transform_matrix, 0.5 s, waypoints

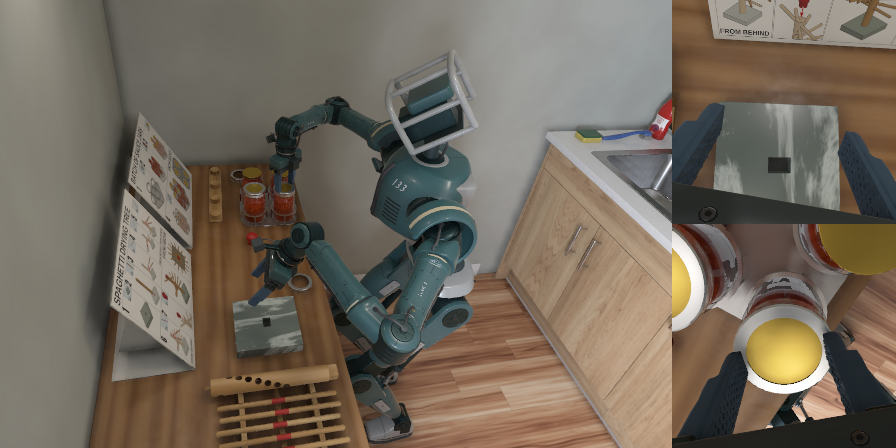R 384 -282 140, 0 0 -100, -70 -71 0, 57. L 498 224 186, 55 -7 -83, -11 -99 1, 85. Base. Camera 535 1086 1082, -19 -76 -62, -98 16 10
right matrix: 0.713 -0.701 0.002 0.384 -0.701 -0.713 -0.001 -0.282 0.002 -0.001 -1.000 0.140; gripper: 0.057
left matrix: 0.828 -0.113 0.549 0.498 -0.091 -0.994 -0.069 0.224 0.553 0.007 -0.833 0.186; gripper: 0.085
base: 0.000 0.000 0.000

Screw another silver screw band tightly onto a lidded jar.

right matrix: 0.158 -0.987 -0.008 0.384 -0.987 -0.158 -0.002 -0.283 0.001 0.008 -1.000 0.123
left matrix: 0.829 -0.113 0.548 0.499 -0.091 -0.994 -0.068 0.223 0.552 0.006 -0.834 0.186
